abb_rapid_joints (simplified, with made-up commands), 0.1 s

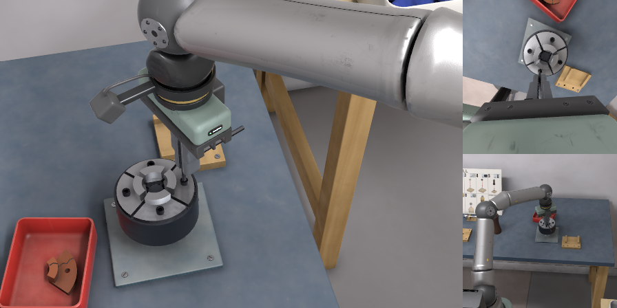R joints -8 42 -55 81 34 74 107, 561 -251 144, 0 -1 -100, 41 -91 1, 4. Torso joints 469. Camera 638 256 768, -16 -62 -77, -97 24 1
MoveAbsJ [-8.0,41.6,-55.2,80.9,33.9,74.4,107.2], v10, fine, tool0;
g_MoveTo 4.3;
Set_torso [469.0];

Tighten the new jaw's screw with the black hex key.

MoveAbsJ [-4.8,39.5,-49.4,80.4,30.2,72.9,86.1], v300, fine, tool0;
g_MoveTo 0.0;
